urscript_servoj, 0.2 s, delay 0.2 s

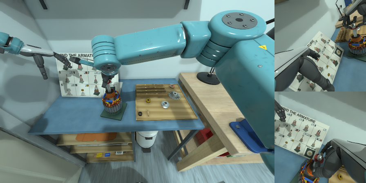R joints 122 9 -100 97 67 -77 119, 556 49 1039, 14 32 -94, 94 -34 3, 17, tips 17 24 107, 18 68 108, 6 44 67. L joints 104 34 -63 39 101 -84 -39, 667 290 1067, -5 -14 -99, -68 73 -7, 96, tips 15 12 123, 21 -106 124, 4 -106 125. Torso joints 241. Base. Head -12 42. Camera 177 -17 1302, 73 -15 -67, -21 -98 0
servoj([2.1354, 0.1655, -1.7520, 1.6885, 1.1759, -1.3411, 2.0776]) # right
rq_move(210) # right
set_thumb([0.017, 0.024, 0.107]) # right
set_index([0.018, 0.068, 0.108]) # right
set_middle([0.006, 0.044, 0.067]) # right
servoj([1.8118, 0.5864, -1.0975, 0.6768, 1.7656, -1.4594, -0.6720]) # left
rq_move(0) # left
set_thumb([0.015, 0.012, 0.123]) # left
set_index([0.021, -0.106, 0.124]) # left
set_middle([0.004, -0.106, 0.125]) # left
set_torso([0.241])
set_base([0.000, 0.000, 0.0000])
set_head([-0.2095, 0.7338])

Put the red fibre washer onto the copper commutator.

servoj([2.1074, 0.1603, -1.7896, 1.6990, 1.1394, -1.3142, 2.1129]) # right
rq_move(219) # right
set_thumb([0.017, 0.026, 0.106]) # right
set_index([0.018, 0.064, 0.107]) # right
servoj([1.8048, 0.5821, -1.0983, 0.6674, 1.7658, -1.4553, -0.6799]) # left
set_torso([0.244])
